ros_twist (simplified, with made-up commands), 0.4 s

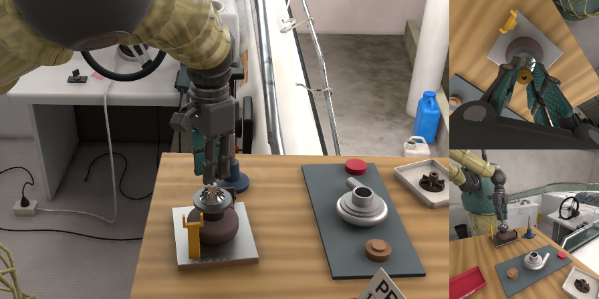R 571 -218 988, 1 -1 -100, -17 99 -1, 21. Base. Camera 291 -1062 1597, 29 79 -54, 94 -34 0

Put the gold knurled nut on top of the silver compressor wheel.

twist: {linear: {x: 0.001, y: -0.001, z: -0.020}, angular: {x: 0.00, y: 0.00, z: 0.00}}
gripper: {position: 0.019}
cmd_vel: {linear: {x: 0.000, y: 0.000}, angular: {z: 0.000}}
